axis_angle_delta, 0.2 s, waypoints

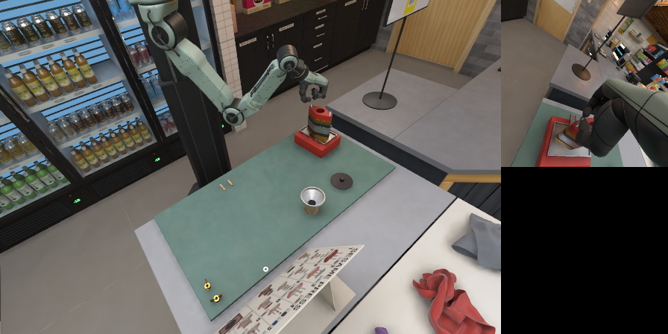R 289 517 1073, -1 4 -100, -7 100 4, 1, tips 22 40 129, 24 68 131, 8 53 81, -13 49 72. Base. Camera 1157 55 1685, -68 12 -72, 27 96 -10

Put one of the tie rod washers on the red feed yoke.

position: 0.1 0.0 -0.4; rotation: 0.17 -0.99 -0.04 0.4; gripper: 0.0; thumb: 0.0 0.4 -0.2; index: 0.0 -0.3 -0.2; middle: 0.0 0.0 0.0; ring: 0.0 0.0 -0.1
base: 0.0 0.0 0.0
